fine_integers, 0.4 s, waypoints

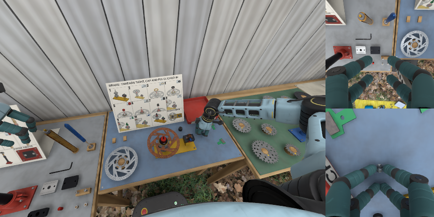R 427 -311 779, 1 3 -100, -95 32 0, 9, tips 19 -13 131, 19 13 131, -19 7 132, -19 -7 132. L 369 352 1098, 0 0 -100, 0 -100 0, 24, tips 19 20 131, 19 -20 131, -19 -20 131, -19 20 131. Base. Camera 129 -16 1399, 64 -14 -75, -21 -98 0
42740,-31116,77923,-18100,25312,282,928,1851,-1263,13064,1857,1285,13059,-1857,701,13167,-1857,-658,13180,36893,35167,109838,-31409,-6,26,2356,1856,2003,13133,1857,-1973,13130,-1857,-1973,13130,-1857,1974,13127,0,0,0

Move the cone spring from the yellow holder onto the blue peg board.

42804,-31185,78094,-18073,25289,354,0,1851,-934,13009,1857,904,12993,-1857,571,13014,-1857,-391,12941,36903,35155,109846,-31416,-6,25,2378,1856,2007,13084,1857,-2012,13150,-1857,-2012,13150,-1857,2014,13147,2,-10,-2
